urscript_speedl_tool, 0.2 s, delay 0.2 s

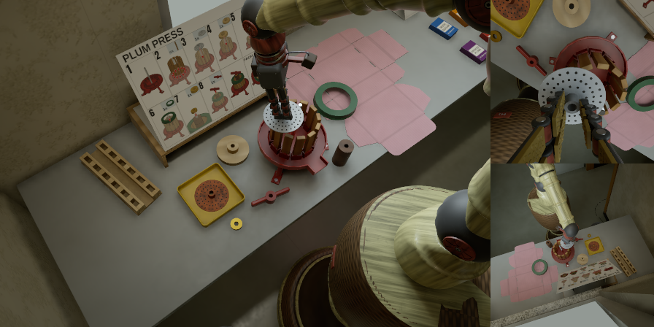R 112 770 563, 25 97 -6, 22 1 98, 20. Base. Camera 1831, 2 88 47, 100 -2 0

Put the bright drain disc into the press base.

speedl(in_tool([-0.034, 0.048, 0.009, 0.00, 0.00, 0.00]), a=5)
rq_move(234)
set_base([0.000, 0.000, 0.00])
